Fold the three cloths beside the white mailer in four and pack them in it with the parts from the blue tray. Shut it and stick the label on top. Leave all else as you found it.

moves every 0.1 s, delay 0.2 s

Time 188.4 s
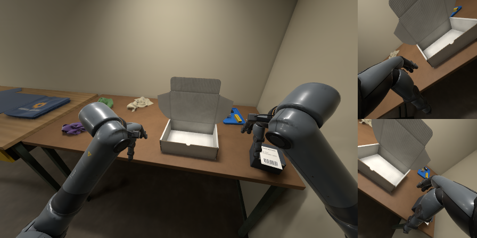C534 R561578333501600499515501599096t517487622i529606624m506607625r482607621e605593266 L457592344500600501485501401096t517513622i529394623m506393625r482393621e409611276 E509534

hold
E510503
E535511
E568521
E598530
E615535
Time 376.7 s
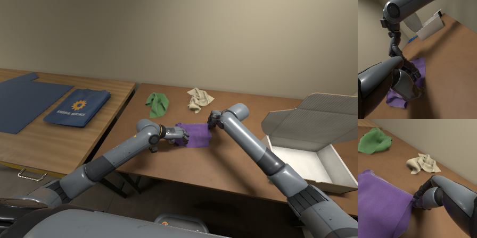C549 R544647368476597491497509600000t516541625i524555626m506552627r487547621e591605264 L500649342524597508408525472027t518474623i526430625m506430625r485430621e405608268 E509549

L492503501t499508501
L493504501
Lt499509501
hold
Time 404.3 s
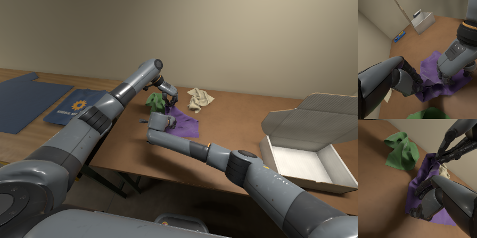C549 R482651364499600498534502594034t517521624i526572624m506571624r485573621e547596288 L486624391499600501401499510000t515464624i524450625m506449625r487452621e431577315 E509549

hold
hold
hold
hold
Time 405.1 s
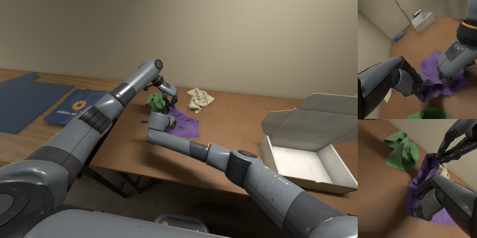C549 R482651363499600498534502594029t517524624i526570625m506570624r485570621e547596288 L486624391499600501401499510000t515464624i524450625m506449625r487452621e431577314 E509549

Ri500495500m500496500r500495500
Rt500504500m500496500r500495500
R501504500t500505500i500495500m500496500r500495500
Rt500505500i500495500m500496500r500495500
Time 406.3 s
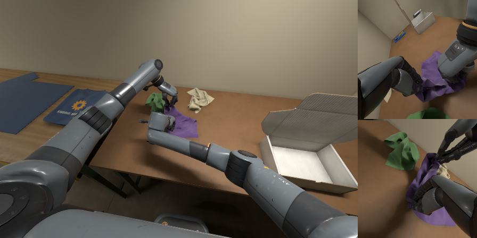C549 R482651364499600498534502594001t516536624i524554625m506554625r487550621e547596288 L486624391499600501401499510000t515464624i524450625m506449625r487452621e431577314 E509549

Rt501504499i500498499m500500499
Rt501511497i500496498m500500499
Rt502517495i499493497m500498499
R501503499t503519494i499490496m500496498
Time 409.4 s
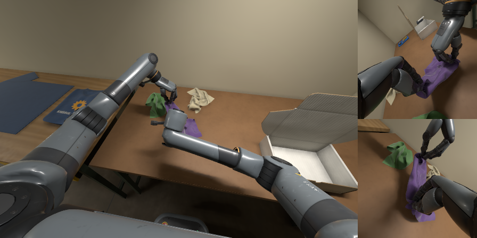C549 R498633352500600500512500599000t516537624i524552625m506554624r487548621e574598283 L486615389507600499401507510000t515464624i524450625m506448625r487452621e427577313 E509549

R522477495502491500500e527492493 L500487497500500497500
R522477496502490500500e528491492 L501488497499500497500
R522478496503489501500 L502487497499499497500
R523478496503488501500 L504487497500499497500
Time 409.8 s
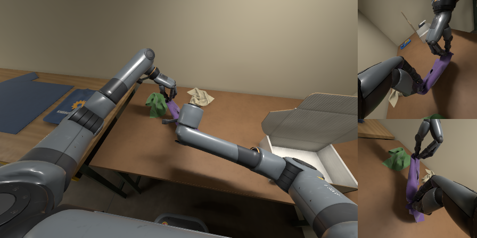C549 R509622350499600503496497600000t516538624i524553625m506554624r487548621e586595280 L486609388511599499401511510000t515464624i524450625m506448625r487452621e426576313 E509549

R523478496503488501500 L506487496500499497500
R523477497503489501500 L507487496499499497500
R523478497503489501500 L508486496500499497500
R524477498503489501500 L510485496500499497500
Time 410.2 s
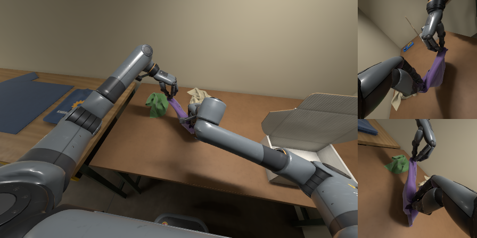C549 R518613349496600508479492597000t516538624i524553625m506554624r487548621e598591275 L489603386515599498402515508000t516464624i524450625m506449625r487452621e424576313 E509549

R524477498503488501500 L511486495500499497500
R524478499503488501500 L513486495500499497500
R525478499503489501500 L513485495500499497500
R525478500503489501500 L514484495500500497500
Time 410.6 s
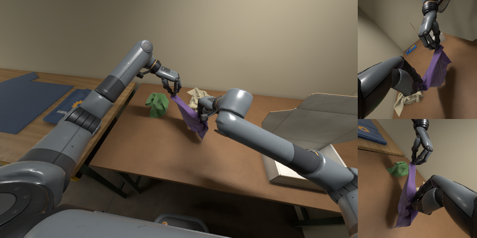C549 R527604348494599511464487593000t516538624i524553625m506554624r487548621e609584268 L493598384519598499402519507000t516464624i524450625m506449625r487452621e424577312 E509549

R525478500504489501500t502516494 L515485495499500497500
R526477502504489501500 L516485495499499497500
R524478502503489501500 L515485495500499497500
R520482502502491500500e512480489 L513487496
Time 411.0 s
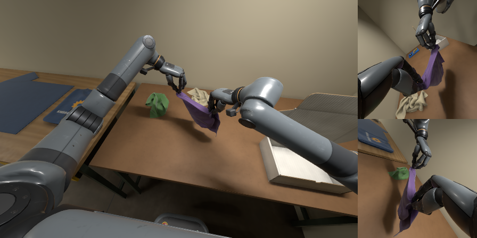C549 R538595349490598515450482584000t516539623i524553625m506554624r487548621e617576260 L500591382524597498403524506000t516464624i524450625m506448625r487452621e426576313 E509549

R515487502502494500500e508485493 L509491497500499499500
R508493502501497500500 L504495498
L501499499500500499500
hold
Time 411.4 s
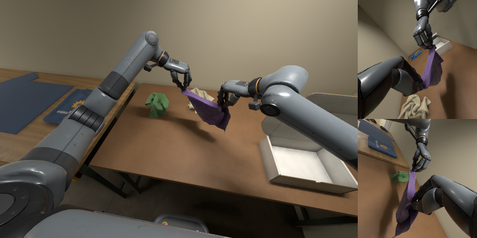C549 R544589350488598517442479578000t516539623i524553625m506554624r487548621e621570257 L504587381525597498403525505000t516464624i524450625m506448625r487452621e427576314 E509549

hold
hold
hold
hold
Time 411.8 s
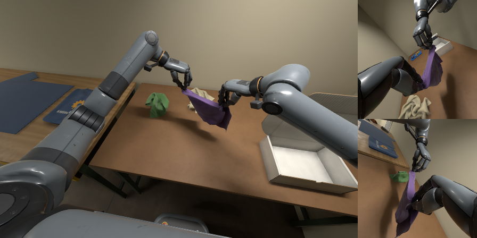C549 R544589350488598517442479579000t516539623i524553625m506554624r487548621e621570257 L505587381526596498404526505000t516464624i524450625m506449625r487452621e427576314 E509549

hold
hold
hold
hold
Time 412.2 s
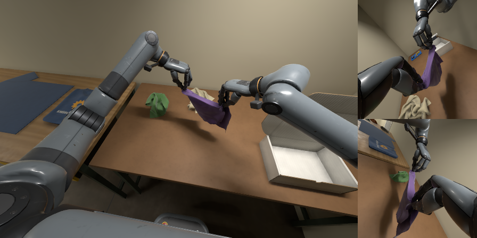C549 R544589350488598517442479579000t516539623i524553625m506554624r487548621e621570257 L505587381526597498404526505000t516464624i524450625m506449625r487452621e427576314 E509549

hold
hold
hold
hold
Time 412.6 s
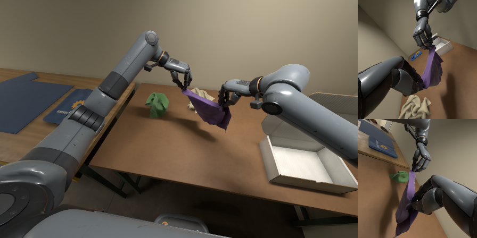C549 R544589350488598517442479579000t516539623i524553625m506554624r487548621e621570257 L505587381526597498404526505000t516464624i524450625m506449625r487452621e427576314 E509549

hold
hold
hold
hold
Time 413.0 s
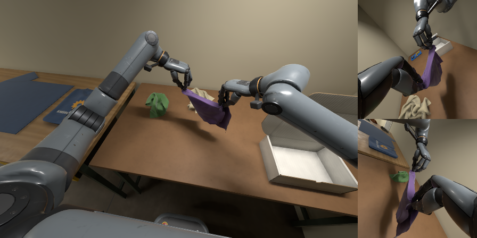C549 R544589350488598517442479579000t516539623i524553625m506554624r487548621e621570257 L505587381526597498404526505000t516464624i524450625m506449625r487452621e427576314 E509549

hold
hold
hold
hold
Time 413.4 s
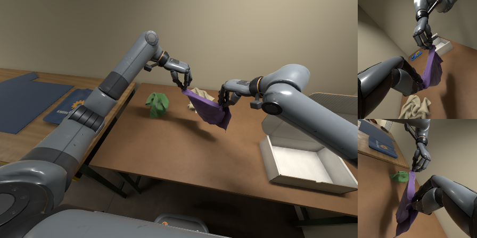C549 R544589350488598517442479579000t516539623i524553625m506554624r487548621e621570257 L505587381526597498404526505000t516464624i524450625m506449625r487452621e427576314 E509549

hold
R500494502501498501500 L497495497500498500500
R499488505501497502500 L493489493500496499500
R497482507502496502500 L490482488500494498500
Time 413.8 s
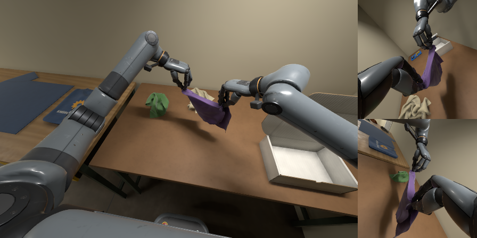C549 R544588350487598517441478578000t516539623i524553625m506554624r487548621e621570257 L504586380526597499404526504000t516464624i524450625m506449625r487452621e426576313 E509549

R496477510503494503500 L488479485500492497500e476502489
R496475511504494503500 L486477484501491497500
R497475511504494503500 L486477484500491497500
R498476511503494503500 L487477483500492497500
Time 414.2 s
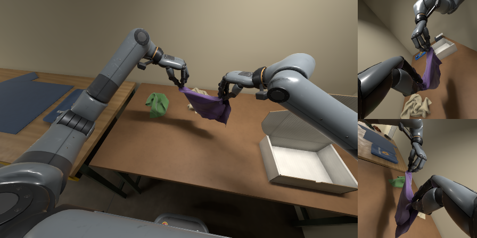C549 R542578355481596520436472571000t516539623i524553625m506554624r487548621e620568261 L499577374530595503405530492000t516463624i524450625m506449625r487452621e417578309 E509549

R498477511503494503500 L488477484500492497500
R498480509503495503500 L490482488500493498500
R498485506502497502500 L493487491500495499500
R499493503 L496493495
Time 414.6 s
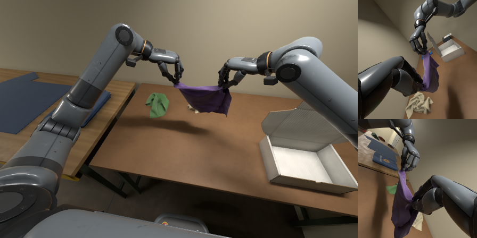C549 R541570359476594522432467565000t516539623i524553625m506554624r487548621e618567266 L494569368533594507407533482000t516463624i524450625m506449625r487452621e409578304 E509549

R500498501
L500500500499500500500
hold
hold
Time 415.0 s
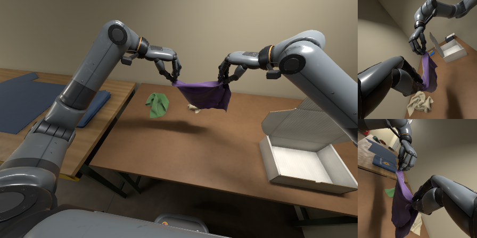C549 R541568360475594523431466564000t516539623i524553625m506554624r487548621e617566267 L493567367533594507408534480000t516463624i524450625m506449625r487452621e407578303 E509549

hold
R500476500 L500476500
R500456500 L500455500
R500465499 L500465500
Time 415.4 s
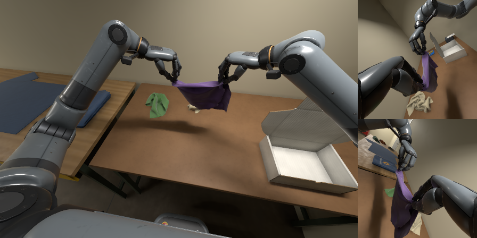C549 R541564360475594523431466564000t516539623i524553625m506554624r487548621e617565268 L494563367533594507408534480000t516463624i524450625m506449625r487452621e408576304 E509549

R500496499 L500497499
R501552501 L500552500
R500594502 L500593500
R499573500 L500573500
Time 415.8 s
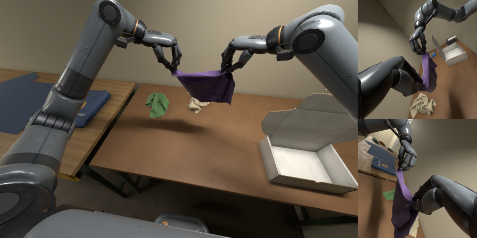C549 R541570360475594522431467564000t516539623i524553625m506554624r487548621e617565269 L493569367533594507408533480000t516463624i524450625m506449625r487452621e408576305 E509549

R500525499
R500487498 L500487499
R500474498 L500474498
R500479499 L500479499
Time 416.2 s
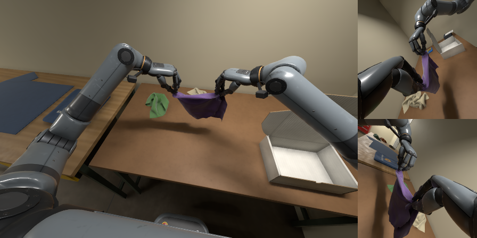C549 R541579360475594523431466564000t516539623i524553625m506554624r487548621e617572264 L494578367533594507408534480000t516463624i524450625m506449625r487452621e407584299 E509549

L500493500
R500499501
hold
hold
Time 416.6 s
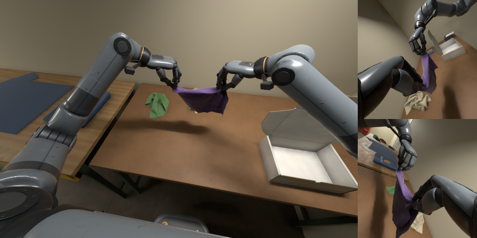C549 R541576360475594523431466564000t516539623i524553625m506554624r487548621e617570265 L494574367533594507408534480000t516463624i524450625m506449625r487452621e407582301 E509549

hold
hold
hold
hold
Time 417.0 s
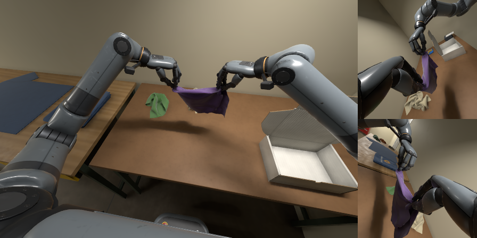C549 R541575360475594523431466564000t516539623i524553625m506554624r487548621e617570265 L494574367533594507408534480000t516463624i524450625m506449625r487452621e407582301 E509549

hold
hold
hold
hold
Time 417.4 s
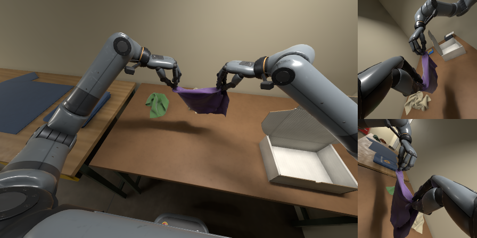C549 R541576360475594523431466564000t516539623i524553625m506554624r487548621e617570265 L494574367533594507408534480000t516463624i524450625m506449625r487452621e407582301 E509549

hold
hold
hold
hold
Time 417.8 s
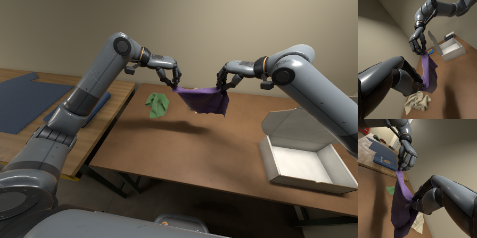C549 R541576360475594523431466564000t516539623i524553625m506554624r487548621e617570265 L494574367533594507408534480000t516463624i524450625m506449625r487452621e407582301 E509549

hold
hold
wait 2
R499502501500497499500 L499502495500503500500
R499505503500493499500 L499505490500507501500
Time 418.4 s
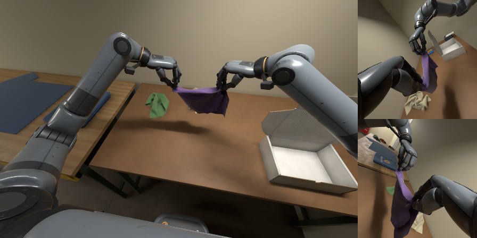C549 R541576360475594523431466564000t516539623i524553625m506554624r487548621e617570265 L494574367533594507408534480000t516463624i524450625m506449625r487452621e407582301 E509549

R498508505499490498500 L499508486500510502500
R498510506498487497500 L499510482500513503500
R497510506498486497500 L499510479500515503500
R497510505498486497500 L499510478500515503500
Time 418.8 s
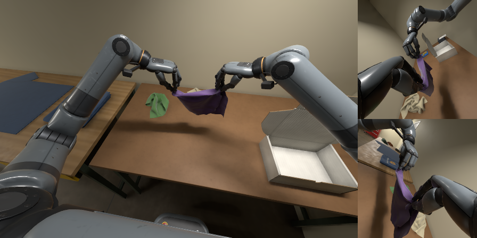C549 R540579362475595517420470552000t516539623i524553625m506554624r487548621e614570269 L493578360530595502405531496000t516463624i524450625m506449625r487452621e407583300 E509549

R497509503499486497500 L500509478500514503500
R497509502499486497500 L501509478501514503500
R497509501499487497500 L501509478503513502500
R496509501499487496500 L502510478504513501500
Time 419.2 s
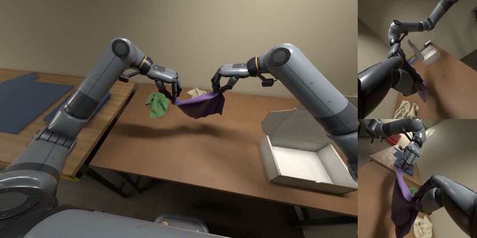C549 R539584363476597510410474534000t516539623i524553625m506554624r487548621e610571276 L493583350526596498405526517000t516463624i524450625m506449625r487452621e407584299 E509549

R496509500499488496500 L504509477505512500500
R496509499499488497500 L506509477505512500500
R496509498499488497500 L507509477505512500500
R496508498500488497500 L508508478505512500500
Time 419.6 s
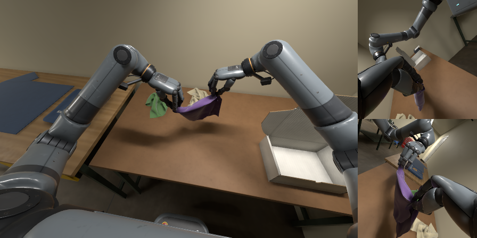C549 R538587363479598505404478519000t516539623i524553625m506554624r487548621e605570281 L495586342526597500409524533000t516463624i524450625m506449625r487452621e406586297 E509549

R497507498500491497500 L507506482504510500500
R497504498499493498500 L505504487502507500500
R499502499 L502502492
L501501497500501500500
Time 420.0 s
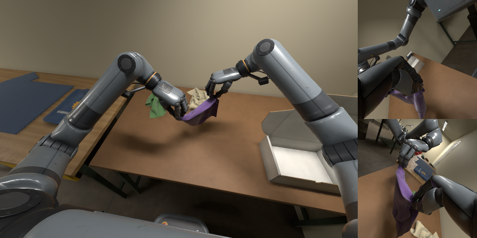C549 R536590362482598501402482506000t516539623i524553625m506554624r487548621e601570285 L498589334526597502415522547000t516463624i524450625m506449625r487452621e407588296 E509549

hold
hold
hold
hold
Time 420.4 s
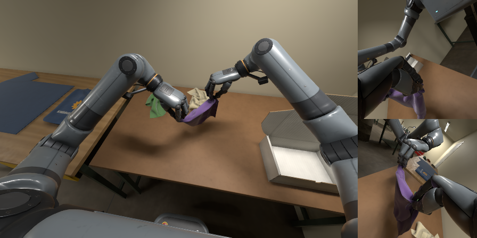C549 R536590362482598501402482505000t516539623i524553625m506554624r487548621e601570285 L498590334526597502415521548000t516463624i524450625m506449624r487452621e407588296 E509549

hold
hold
hold
hold
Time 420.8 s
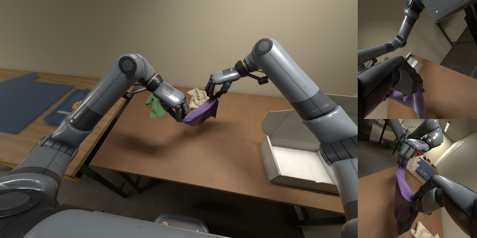C549 R536590362482598501402482505000t516539623i524553625m506554624r487548621e601570285 L498589334526597502415522548000t516463624i524450625m506449624r487452621e407588296 E509549

hold
R493500504 L493500504
R485500509 L486500509500500501500
R477501514501501500500e486495514 L478501514
R473502517 L472503517499499501500
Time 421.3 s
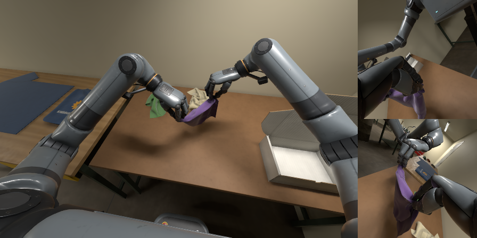C549 R533590364482598501402482505000t516539623i524553625m506554624r487548621e598570288 L495589335525597502415521548000t516463624i524450625m506449625r487452621e406588296 E509549

R472504517500502500500 L471504517
R473505517 L474505517499499501500
R476506515501501500500 L477506515499499501500
R478507514501501499500 L478507514499499501500
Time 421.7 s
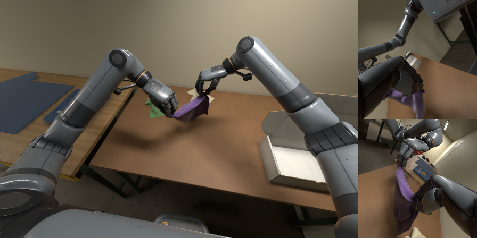C549 R522592371482598501402482507000t516539623i524553625m506554624r487548621e590568294 L484591343524597501414521547000t516463624i524450625m506449625r487452621e403586294 E509549

R480507513501502500500 L480508513499499502500
R482508512500502500500 L481509512
R484510511500502500500 L483509511499499501500
R485512510 L485511510499499501500
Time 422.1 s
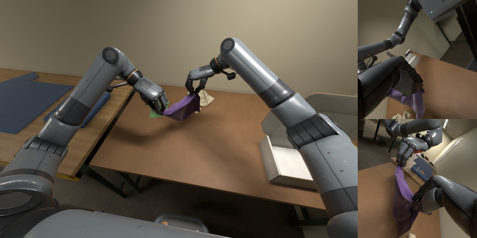C549 R513595377483598501402483509000t516539623i524553625m506554624r487548621e581567298 L475594348523597500413520545000t516463624i524450625m506449625r487452621e401585293 E509549

R486516509501501499500 L487515509500500502500
R487521508501500498500 L488521508501500502500
R490526507500500498500 L490526507501500502500
R492527505500500498500 L493528504501500502500
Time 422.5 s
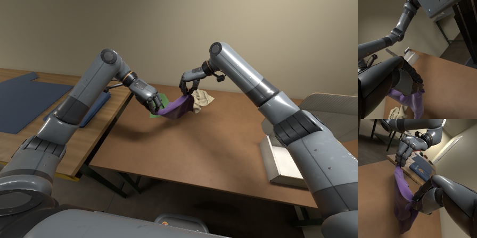C549 R507601381484599502402484510000t516539623i524553625m506554624r487548621e574568301 L469600352521598499413519545000t516463624i524450625m506449625r487452621e401586292 E509549

R497526501500500498500 L498526500501500502500
R502523497500500498500 L503522496501499502500
R507520491500500498500e511509494 L507520491501500503500
R510519487501500498500 L510519487502500503500e496505491
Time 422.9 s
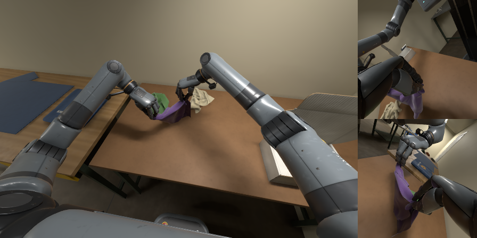C549 R505612382487599501401487510000t516539623i524553625m506554624r487548621e570571301 L467611353519598500412517545000t516463624i524450625m506449625r487452621e401589290 E509549

R513519483500501498500 L513518482
R514518481500500498500 L515518480501499502500
R515518479500500498500 L516518479501499502500
R516518479500500498500 L516517478501500502500
